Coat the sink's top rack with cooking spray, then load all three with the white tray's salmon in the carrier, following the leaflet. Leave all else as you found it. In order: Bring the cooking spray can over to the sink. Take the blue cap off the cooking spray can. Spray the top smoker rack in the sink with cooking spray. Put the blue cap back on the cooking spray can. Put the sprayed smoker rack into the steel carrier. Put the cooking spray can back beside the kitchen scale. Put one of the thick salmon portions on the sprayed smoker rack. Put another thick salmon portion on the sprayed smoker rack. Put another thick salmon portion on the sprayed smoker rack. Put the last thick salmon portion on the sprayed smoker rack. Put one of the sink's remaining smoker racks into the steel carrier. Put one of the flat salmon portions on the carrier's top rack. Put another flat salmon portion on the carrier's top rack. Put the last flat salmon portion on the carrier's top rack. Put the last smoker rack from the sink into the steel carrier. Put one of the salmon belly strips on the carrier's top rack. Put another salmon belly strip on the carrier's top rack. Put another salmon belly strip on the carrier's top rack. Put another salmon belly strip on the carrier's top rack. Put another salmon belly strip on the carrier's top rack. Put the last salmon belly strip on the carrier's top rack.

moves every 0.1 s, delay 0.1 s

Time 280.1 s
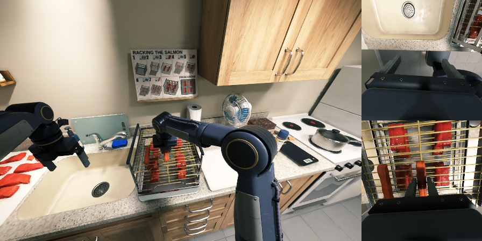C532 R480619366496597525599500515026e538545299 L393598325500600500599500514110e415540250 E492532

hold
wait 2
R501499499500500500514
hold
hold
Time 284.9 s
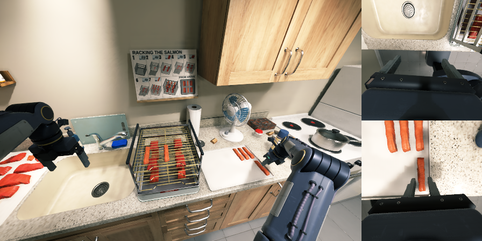C532 R636661379494597525597500524031e598572306 L393598325500600500599500514110e415540250 E492532

hold
hold
hold
R498507502500503500500
R496515504501505500500
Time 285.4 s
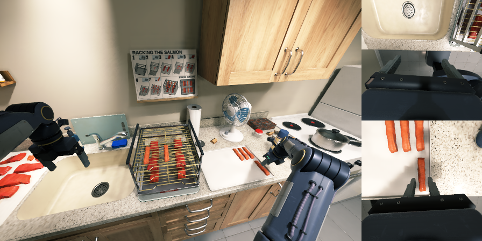C532 R636661379494597525597500524031e598571306 L393598325500600500599500514110e415540250 E492532

R496519505
R498517504500501500500
R499514503
R499511502
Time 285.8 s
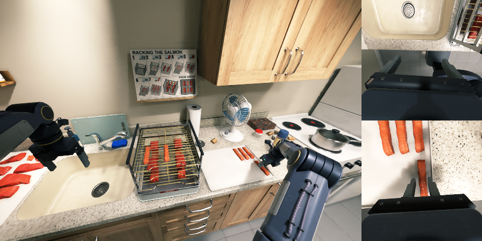C532 R635668381495597525598500520031e598575309 L393598325500600500599500514110e415540250 E492532

R499506501
hold
hold
R500498499500500500497
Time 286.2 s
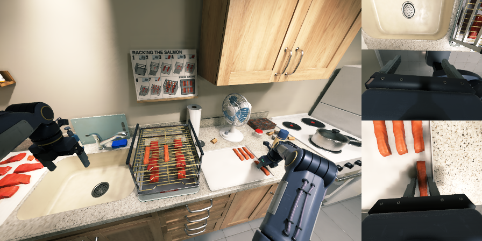C532 R635672382495597525598500520031e599577310 L393598325500600500599500514110e415540250 E492532

hold
hold
hold
R499499498501500500497
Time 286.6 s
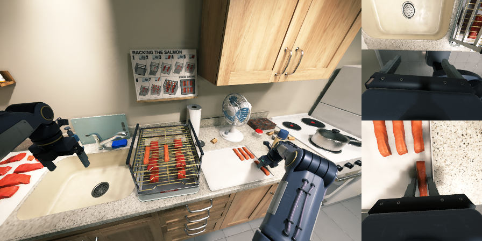C532 R635671382495597525598500520028e599577310 L393598325500600500599500514110e415540250 E492532

hold
R500499499500500500497
hold
hold
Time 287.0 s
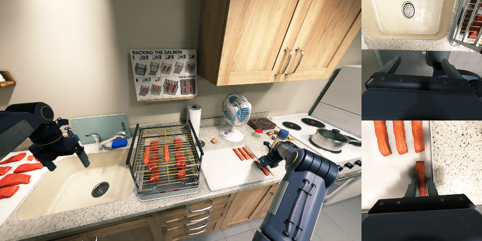C532 R635671382495597526598500520026e599577310 L393598325500600500599500514110e415540250 E492532

R499499499500500500497
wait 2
R500491499
R499482499
R495471498
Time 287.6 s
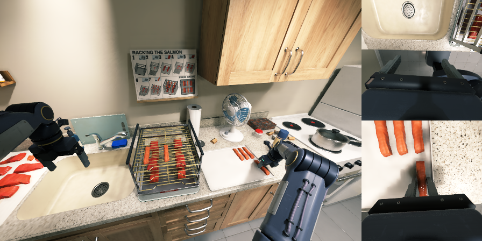C532 R635669382495597525598500520026e599577309 L393598325500600500599500514110e415540250 E492532

R488464497
R474463497
R462467495
R455468495
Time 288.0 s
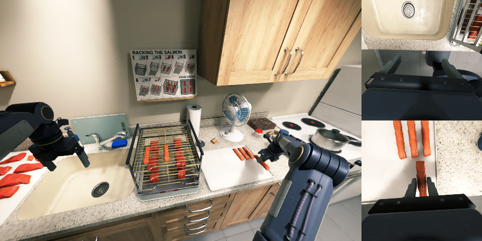C532 R627655381495597526598500520026e594567305 L393598325500600500599500514110e415540250 E492532

R454469495
R454469494
R454469494
R455469494
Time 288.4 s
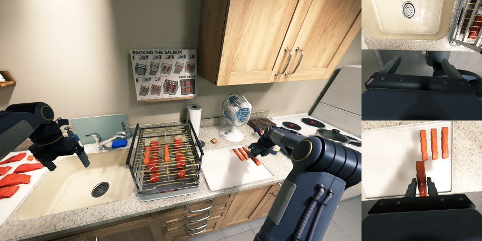C532 R607641379495596526598500520026e585554298 L393598325500600500599500514110e415540250 E492532

R456470495
R455469495
R455469495
R454469495
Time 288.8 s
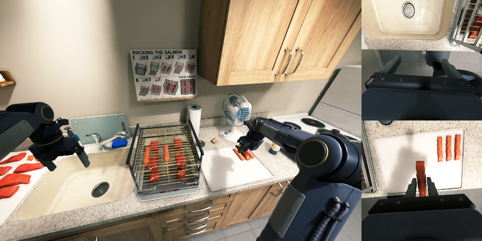C532 R587628377495597526598500520026e577546290 L393598325500600500599500514110e415540250 E492532

R455470495
R456470495
R456470495
R456470495
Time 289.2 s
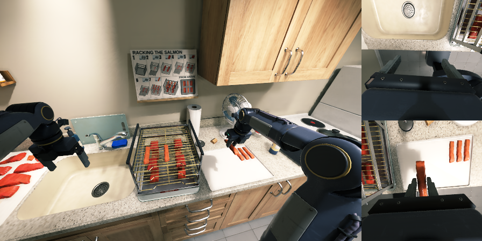C532 R568615375495597526598500520026e573542284 L393598325500600500599500514110e415540250 E492532

R454470495
R454472495
R453474495500501500500
R451478496
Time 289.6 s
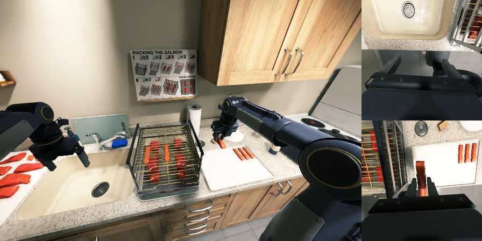C532 R547603373495597526598500519026e569540282 L393598325500600500599500514110e415540250 E492532

R450481497500501501500
R449484497500502501500
R448489496
R451502496500501500500
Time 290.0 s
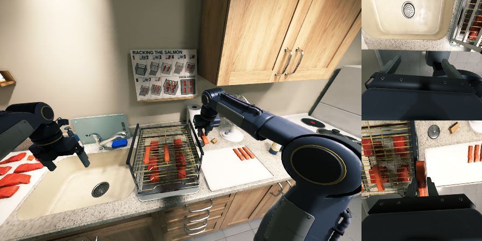C532 R525595372496597526599500517026e563540286 L393598325500600500599500514110e415540250 E492532

R455516496500502500500
R465532495
R478543495
R488542496
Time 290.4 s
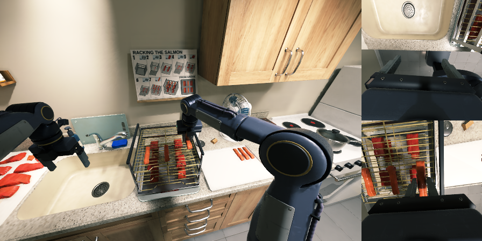C532 R508605370497597525599500515026e555541291 L393598325500600500599500514110e415540250 E492532

R494533497
R498523498
R501513498
hold
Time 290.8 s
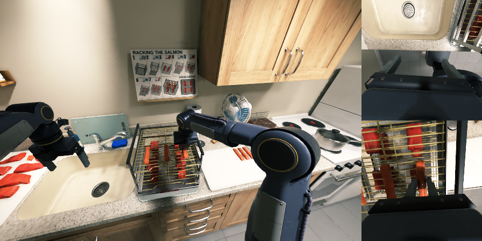C532 R505618370496597526599500515026e553542294 L393598325500600500599500514110e415540250 E492532

R501501499
hold
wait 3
R502499499
R503499499
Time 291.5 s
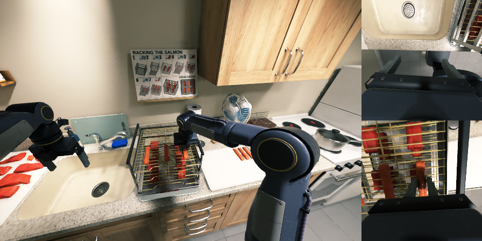C532 R505619370496597526599500515026e553542294 L393598325500600500599500514110e415540250 E492532

hold
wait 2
R501500499500500500515
hold
hold
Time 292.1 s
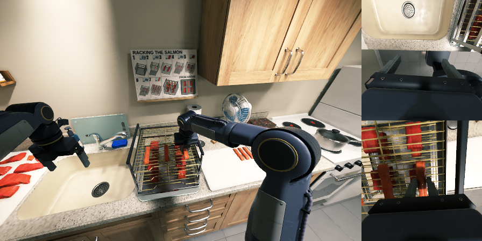C532 R505619370496597526599500515026e553542294 L393598325500600500599500514110e415540250 E492532

R500499499
hold
hold
R501491498
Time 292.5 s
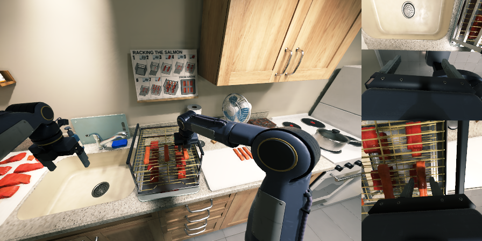C532 R505619370496597526599500515041e553542294 L393598325500600500599500514110e415540250 E492532

R502475497
R505460502503499501500
R510452510506499501500
R524457514509499501490
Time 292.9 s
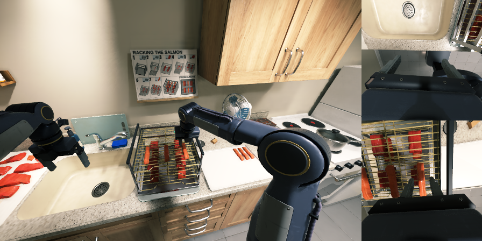C532 R507607371495596529599500516041e554541291 L393598325500600500599500514110e415540250 E492532

R541470515511499502500
R555486512511499502500
R562501508509499502500
R563515507507499501500
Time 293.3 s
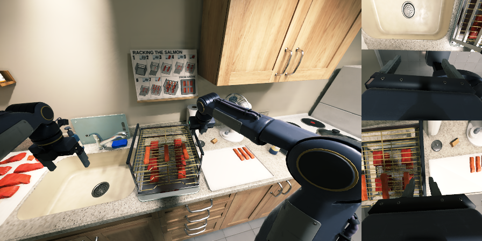C532 R525596377492590542598500517031e563539283 L393598325500600500599500514110e415540250 E492532

R558525509506499501500
R555532510504499501500
R552535511503500500500
R551537511503500500500
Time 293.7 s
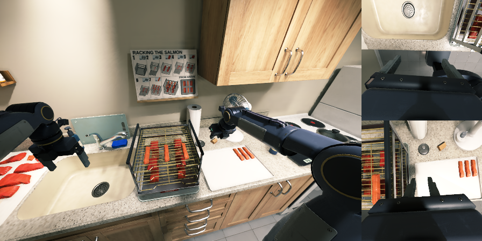C532 R550608381490587549598501519031e571539278 L393598325500600500599500514110e415540250 E492532

R551538511503500500500
R551537511503500501500
R550537511503500501500
R551537512504500500500
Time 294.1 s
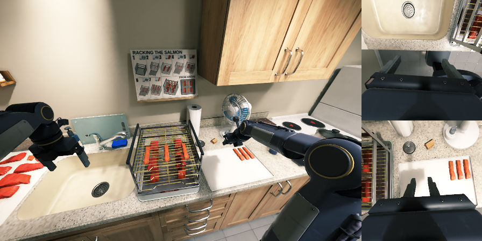C532 R572625387489584552598501519031e575543283 L393598325500600500599500514110e415540250 E492532

R550536512504499500500
R550536511503499500500
R549537511503500500500
R546536511503500500500
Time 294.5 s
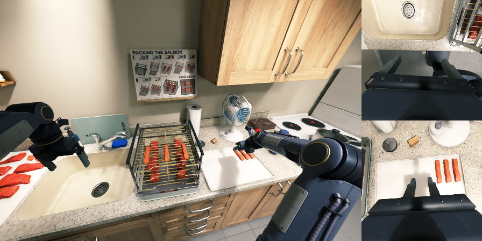C532 R595642393488582556598500520031e585551293 L393598325500600500599500514110e415540250 E492532

R539531510503500500500
R526525510
R512520511501500500500
R502517512
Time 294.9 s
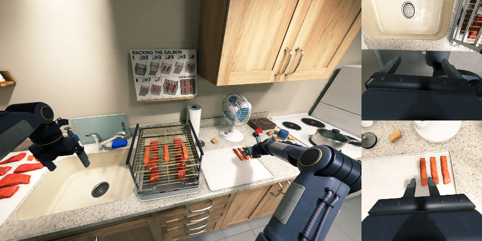C532 R609655398488580559598500520031e596564300 L393598325500600500599500514110e415540250 E492532

R499517511501500500500
R498513508
R499505503
hold
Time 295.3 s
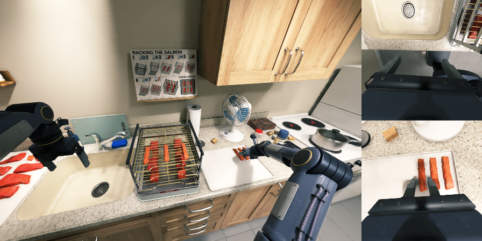C532 R609662402487580559598500520031e598571305 L393598325500600500599500514110e415540250 E492532

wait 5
R499499499
hold
R499499499
hold
hold
R499505506
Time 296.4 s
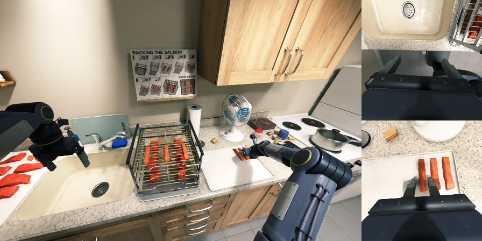C532 R609662402488580559598500520031e598571305 L393598325500600500599500514110e415540250 E492532

R498512513
R497515514
R498513511500500499500
R498511508
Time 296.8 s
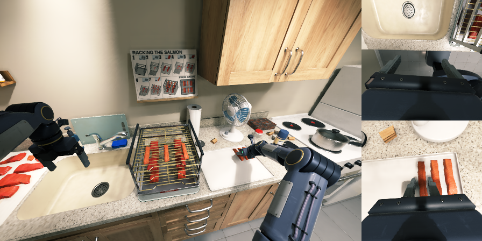C532 R608666407487580559598500520031e598575310 L393598325500600500599500514110e415540250 E492532

R498509506
R499505503
R499501500
hold
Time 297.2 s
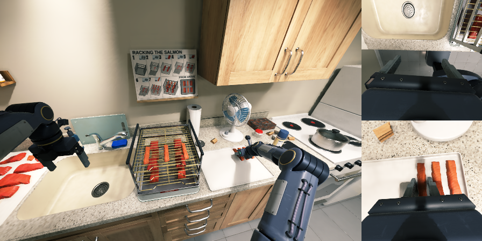C532 R608671410488580559598500520031e597579313 L393598325500600500599500514110e415540250 E492532

R499498499500500500497
hold
hold
R500499499
hold
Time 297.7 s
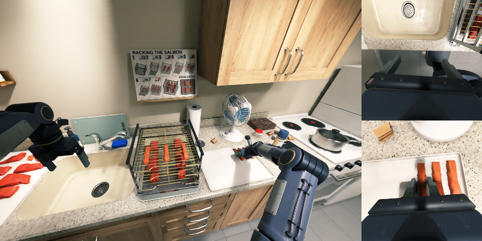C532 R608671410488580559598500520028e597579313 L393598325500600500599500514110e415540250 E492532

R500499499500500500497
hold
R499499499500500500497
hold
hold
R500499499
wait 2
R500491499
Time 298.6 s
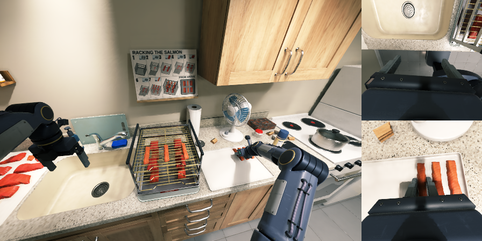C532 R608671410488580559598500520026e597579313 L393598325500600500599500514110e415540250 E492532

R499481499
R497470497
R492464493
R482460487
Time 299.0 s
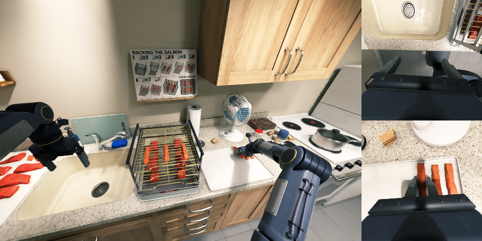C532 R607663410488580559598500520026e595575311 L393598325500600500599500514110e415540250 E492532

R472460482
R468462478
R468462478
R468462478
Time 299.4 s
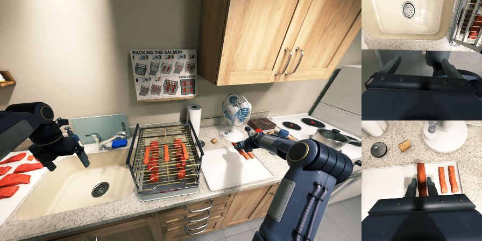C532 R597647403488580559598499520026e588560302 L393598325500600500599500514110e415540250 E492532

R467462478
R467461477
R467462477
R468462478
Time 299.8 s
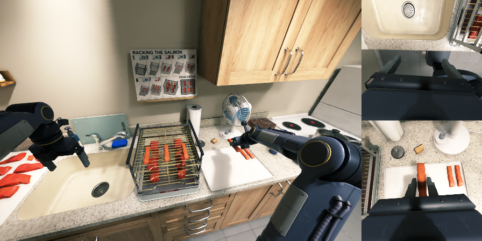C532 R583630393488580559598499520026e580547290 L393598325500600500599500514110e415540250 E492532

R467462479
R465463480
R463465482
R459468486
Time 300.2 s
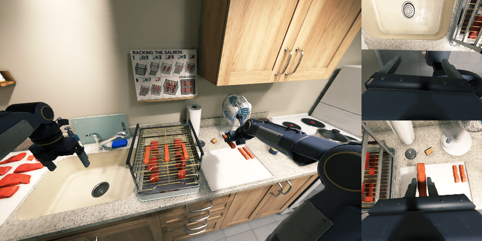C532 R568614385488580559598499520026e575540276 L393598325500600500599500514110e415540250 E492532

R455472490500501500500
R453477495500502500500
R451480500500502501500
R449485504
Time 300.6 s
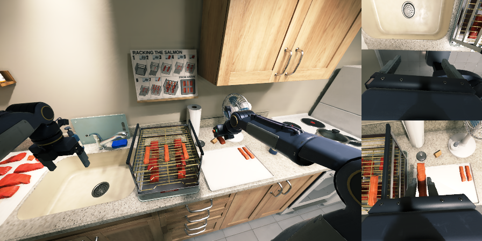C532 R549602380489580559598499519026e573539271 L393598326500600500599500514110e415540250 E492532

R449489506500501500500
R447492507500502500500
R446495508
R447500508
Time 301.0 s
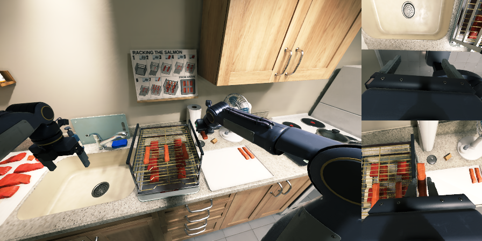C532 R526596383491580559599500516026e567539279 L393598325500600500599500514110e415540250 E492532

R449503509
R448506510
R450509510
R450511510
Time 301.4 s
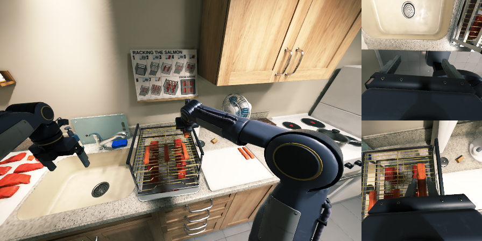C532 R503598387491580559599500516026e554540290 L393598325500600500599500514110e415540250 E492532

R451511510
R450510511
R449510511
R450511510
